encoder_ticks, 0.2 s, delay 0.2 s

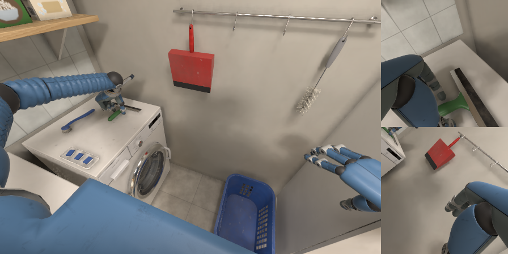R joints 154 77 -10 139 -38 25 -83, 535 -321 144, 56 7 -82, 57 69 45, 154, tips 26 -17 196, 37 167 198, 7 168 200, -22 168 194. L joints 72 67 92 76 47 77 -68, 689 798 32, 14 0 -99, 0 -100 0, 32, tips 27 -35 198, 27 -115 200, 11 -70 119, -18 -65 106. Torso joints 338. Camera 95 33 657, 68 27 -68, 37 -93 0
3800,2920,1934,3624,1610,2333,1106,154,26,-17,196,37,167,198,7,168,200,-22,168,194,2870,2806,3096,2912,2587,2925,1279,32,27,-35,198,27,-115,200,11,-70,119,-18,-65,106,338

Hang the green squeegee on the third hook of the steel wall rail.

3800,2920,1934,3624,1611,2333,1106,154,26,-17,196,37,167,199,7,168,200,-22,168,194,2863,2802,3091,2906,2585,2915,1286,32,27,-34,199,27,-115,200,10,-70,120,-18,-65,107,338
